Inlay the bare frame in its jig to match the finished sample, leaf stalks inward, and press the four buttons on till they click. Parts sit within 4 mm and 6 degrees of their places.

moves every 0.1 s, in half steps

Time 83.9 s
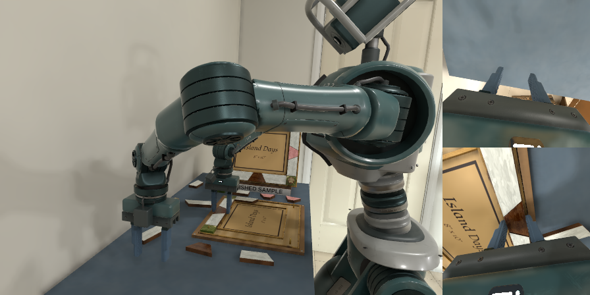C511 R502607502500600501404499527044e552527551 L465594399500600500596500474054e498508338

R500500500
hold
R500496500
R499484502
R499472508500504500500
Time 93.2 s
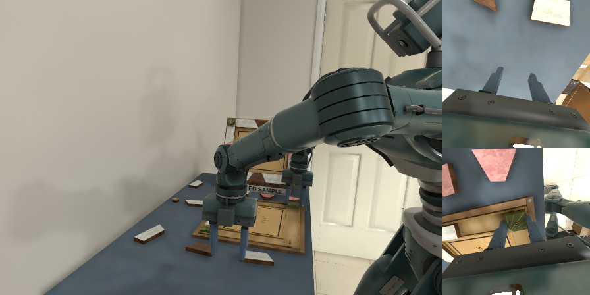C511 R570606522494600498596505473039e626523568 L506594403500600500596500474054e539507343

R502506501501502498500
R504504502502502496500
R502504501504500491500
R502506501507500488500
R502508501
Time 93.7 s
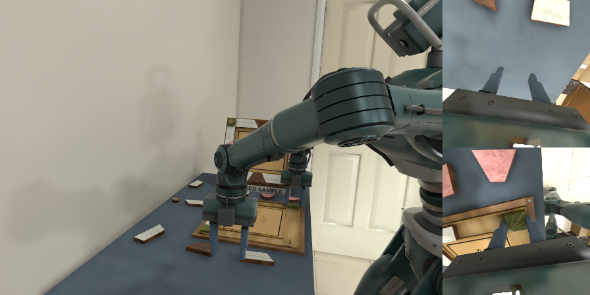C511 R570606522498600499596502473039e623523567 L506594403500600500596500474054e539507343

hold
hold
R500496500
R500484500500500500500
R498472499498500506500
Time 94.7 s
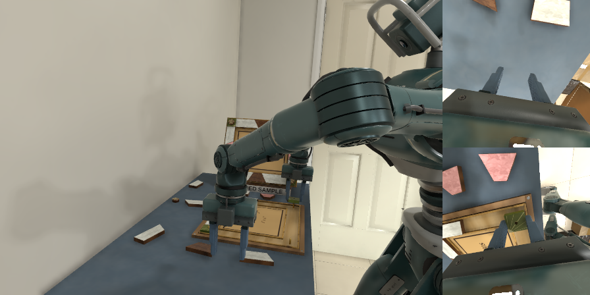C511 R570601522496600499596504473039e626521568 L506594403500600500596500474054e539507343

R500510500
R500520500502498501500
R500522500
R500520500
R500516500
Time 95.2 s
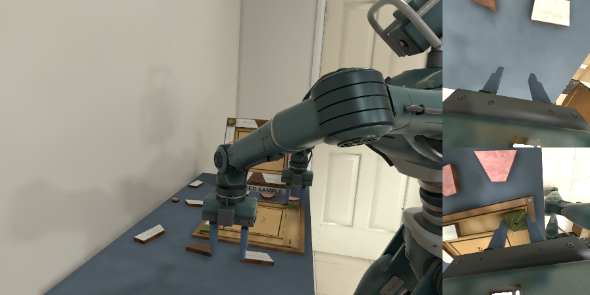C511 R570606522496600500596504473039e625523568 L506594403500600500596500474054e539507343

R500510500
R502504501501500498500
R504502502502500496500
R502504501505500493500
R500504500507500490500
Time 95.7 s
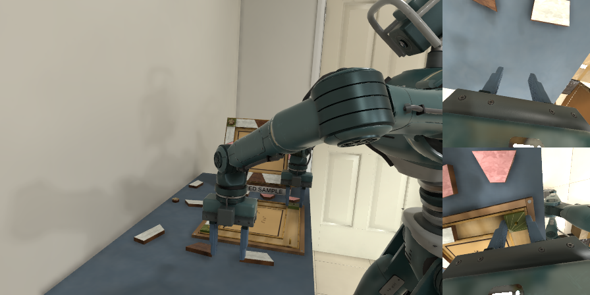C511 R571607522498600502596502473039e623524567 L506594403500600500596500474054e539507343

hold
hold
hold
R500500500501500498510
R500500500501500498509
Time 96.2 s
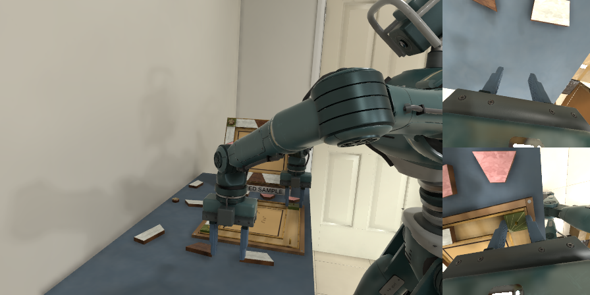C511 R571607522502600504596499473044e621525567 L506594403500600500596500474054e539507343

hold
hold
R500494500
R500482500
R491468507500492500500
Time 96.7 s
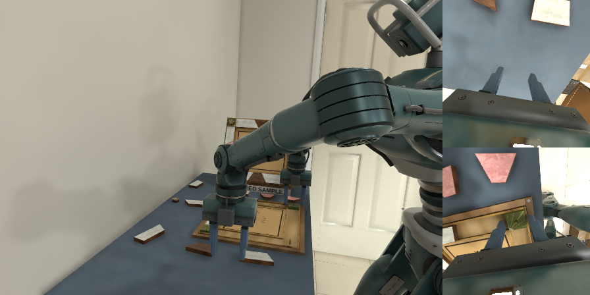C511 R571606522502600504596499473048e621524567 L506594403500600500596500474054e539507343

R478462516499474502500
R459464534499454502506e497476503
R436474553500438500500
R419482565498428499500
R415490570497424501500
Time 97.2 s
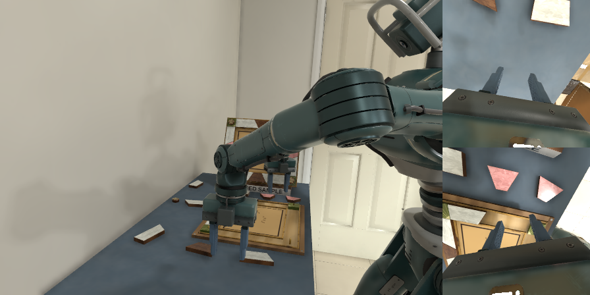C511 R555597535501600502597499526054e618520567 L506594403500600500596500474054e539508343

R416496568499424502500
R418498569499424502500
R418502569500424500500
R418506569500426500500
R422514564500430500500
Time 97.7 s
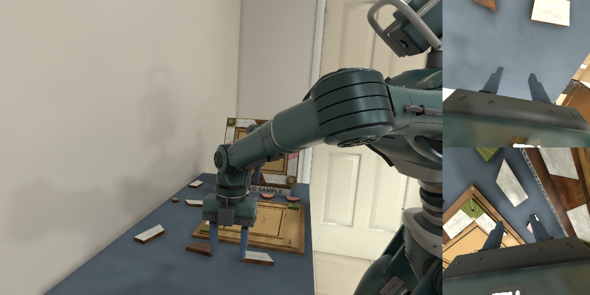C511 R532597554500600500557500582054e605521563 L506594403500600500596500474054e539507343

R429520559500436500500
R446526544500448500500
R468530528502468501500
R485526513502484501500
R493514506
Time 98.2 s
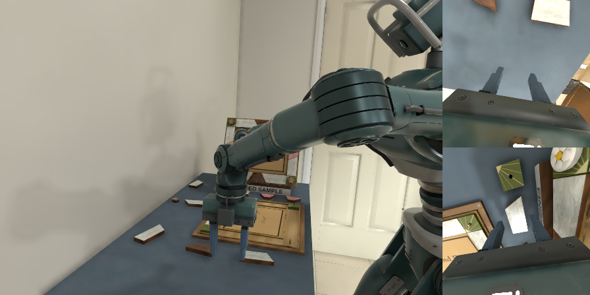C511 R522604562500600500527500596054e593526555 L506594403500600500596500474054e539507343

hold
hold
hold
R503512499
R503522499
R502524501
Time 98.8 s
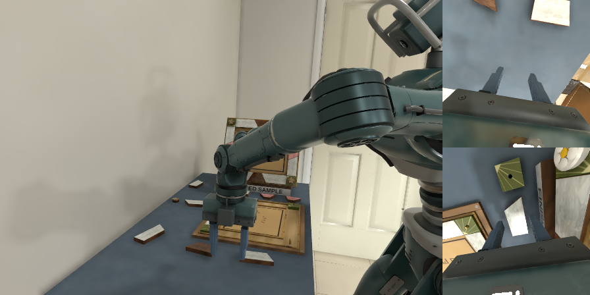C511 R523606562500600500528500596054e593527554 L506594403500600500596500474054e539508343

R500518500
R500512500
R500508500500500500476
hold
hold
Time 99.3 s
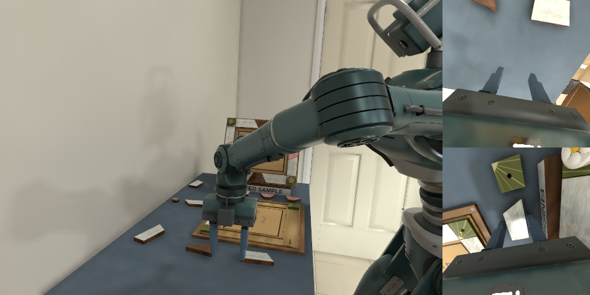C511 R523610562500600500527500596041e592529553 L506594403500600500596500474054e539508343

hold
R500496500
R500486500
R503472499
R510460491502500501500e518470519
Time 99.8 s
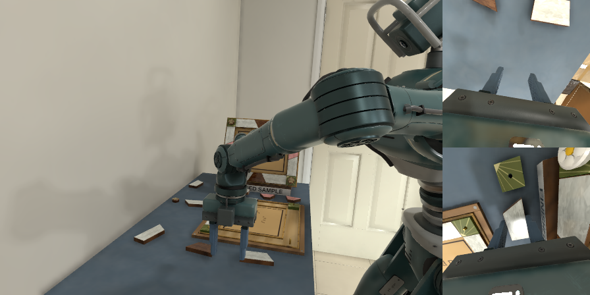C511 R523606562500600500527500596039e593527555 L506594403500600500596500474054e539508343

R520454478504498500500
R541456455505500498500
R560466437505500498500
R569478425505500498500
R571490422504500495500
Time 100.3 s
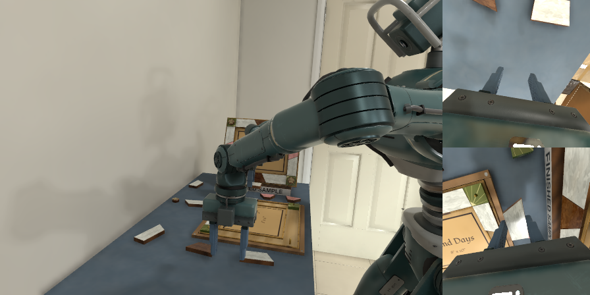C511 R535596549500600506527495596039e604519562 L506594403500600500596500474054e539507343

R574498421504500495500
R571504422506500496500
R565512430506500496500
R554520441503500497500
R536528461e498504499
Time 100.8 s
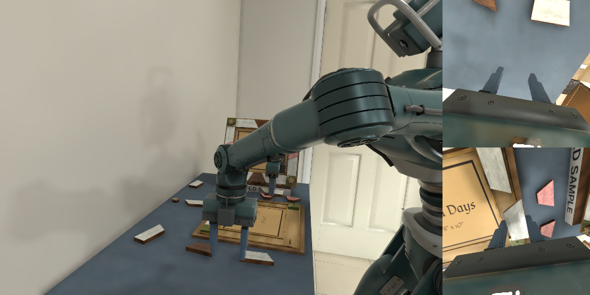C511 R552598529503599511527488596039e609520564 L506594403500600500596500474054e539507343

R520530478501500498500e491506496
R507518490
R502506496500500500500
hold
hold
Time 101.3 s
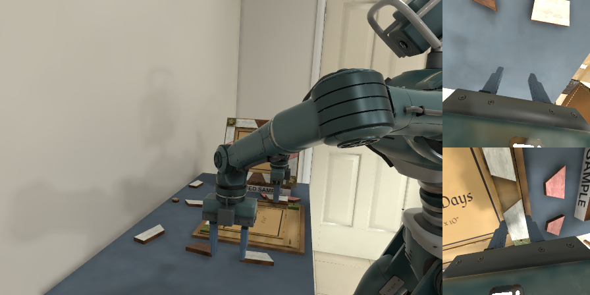C511 R555602526503599512527488596039e608521564 L506594403500600500596500474054e539508342

R499510502502500501500
R499520502
R500520500502500501500
R501514498
R500508496
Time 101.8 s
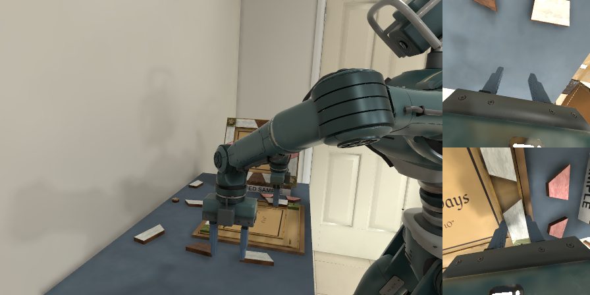C511 R555606526503599513527487595039e607523563 L506594403500600500596500474054e539508342

R501502494
R502502496492500503500
R503504499483500504500
R502504501483500504500
R499504502488500503500
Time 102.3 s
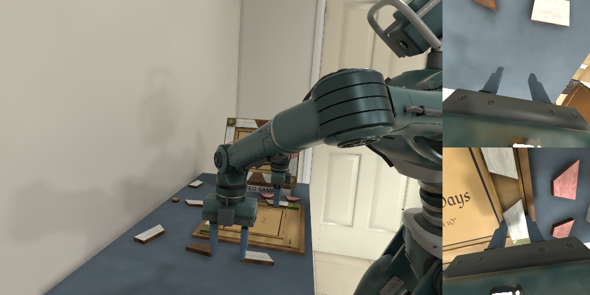C511 R555607526500600504527496596039e610523564 L506594403500600500596500474054e539508342

R500502500
R502500501497500501500
hold
hold
R500500500500500500510
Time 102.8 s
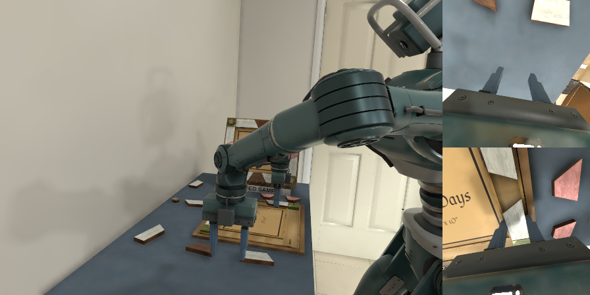C511 R555607526499600501527499596039e612523565 L506594403500600500596500474054e539508342

R500500500500500500509
hold
hold
R500498500
R500488500
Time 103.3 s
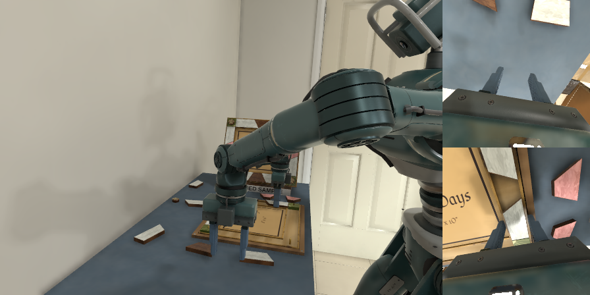C511 R555607526499600501527499596048e612523565 L506594403500600500596500474054e539508342

R502474501
R510460511500506500500
R524452526500512500506
R548464549500516500500
R568482569498520499500
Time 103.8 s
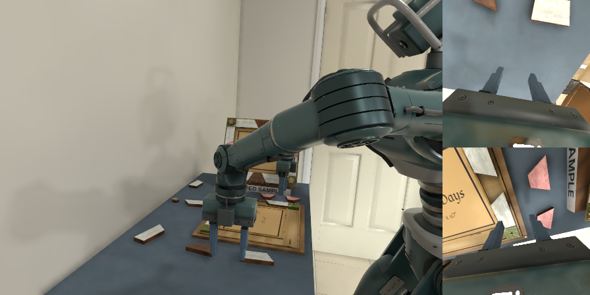C511 R563597534499600501536500593054e622519568 L506594403500600500596500474054e539508342

R570504570498520499500
R560520559498516499500
R540532539501512498500
R520536520
R508524506500502500500
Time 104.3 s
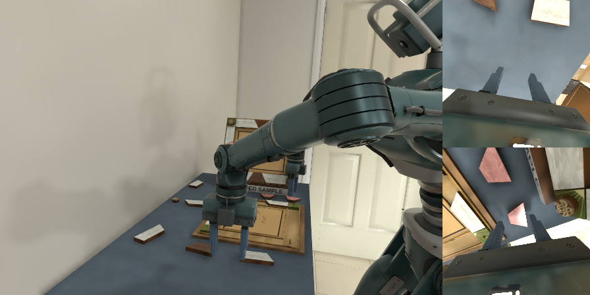C511 R575604546500600500546500589054e639517569 L506594403500600500596500474054e539508342

R502508501
hold
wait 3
R497498501
hold
R498500499
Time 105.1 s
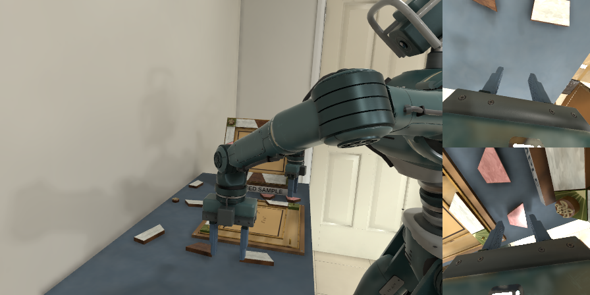C511 R575604546500600500547500588054e638517569 L506594403500600500596500474054e539508342

hold
hold
R502512501
R504522502
R504524502
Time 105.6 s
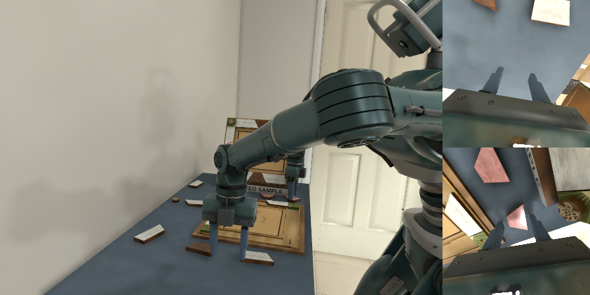C511 R575607546500600500547500588054e638518569 L506594403500600500596500474054e539508342

R502520501
R500512500
R502506501501500498476
hold
R500502500
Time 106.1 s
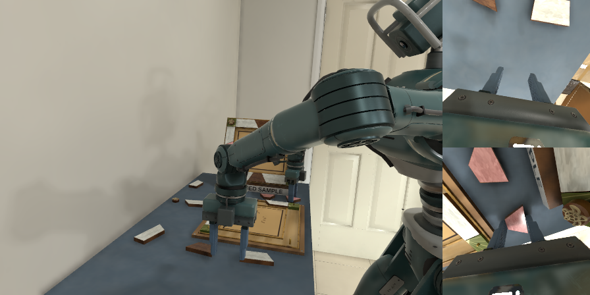C511 R575609546500600501547499588041e637519569 L506594403500600500596500474054e539508342

hold
R500498500
R500488500
R500474500500498500500
R497472501500482500500
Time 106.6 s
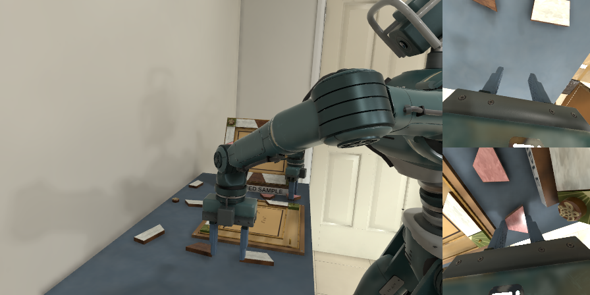C511 R575607546500600500546499589039e638518569 L506594403500600500596500474054e539508342

R496474500500460500500e504488502
R489474495502438501500e491488500
R482472492504424502500
R476476490504418500500
R472480488502416501500
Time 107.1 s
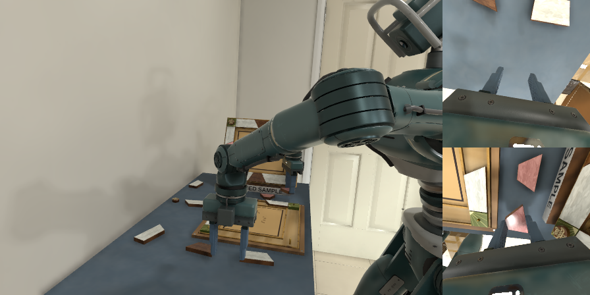C511 R572599544500600503489497599039e636516569 L506594403500600500596500474054e539508343

R468484488502416501500
R464488487504416502500
R463492484503416503500
R465492485503416503500
R466494483503416503500e468494497
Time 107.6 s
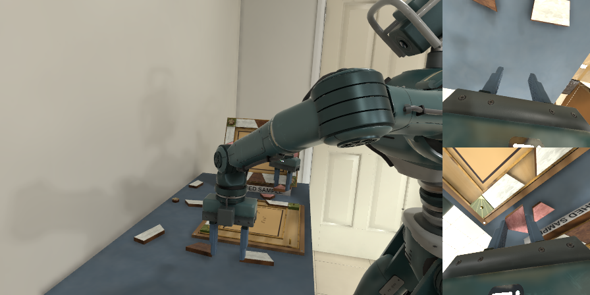C511 R561596540496600503417495555039e628517569 L506594403500600500596500474054e539508343

R464496482501416503500
R463498484500416504500
R464500482500414504500
R466502483500416504500
R464502482498416504500
